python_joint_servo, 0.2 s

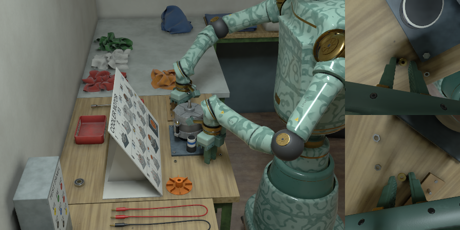R joints 71 27 -90 82 95 -91 -50, 497 -133 12, 0 0 -100, 71 70 0, 24. L joints 46 35 -61 102 86 -112 47, 428 172 12, 1 -1 -100, -71 -70 0, 24. Torso joints 329. Base. Camera 635 1354 946, -5 -84 -53, -100 7 -1
right.servo_j([1.245, 0.464, -1.564, 1.433, 1.663, -1.580, -0.869])
right.gripper.move(0.024)
left.servo_j([0.804, 0.611, -1.073, 1.788, 1.509, -1.962, 0.824])
left.gripper.move(0.024)
torso.move(0.329)
base.move(0.000, 0.000, 0.000)

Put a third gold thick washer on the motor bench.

right.servo_j([1.265, 0.477, -1.562, 1.464, 1.686, -1.601, -0.847])
right.gripper.move(0.030)
left.servo_j([0.825, 0.623, -1.076, 1.819, 1.547, -1.993, 0.859])
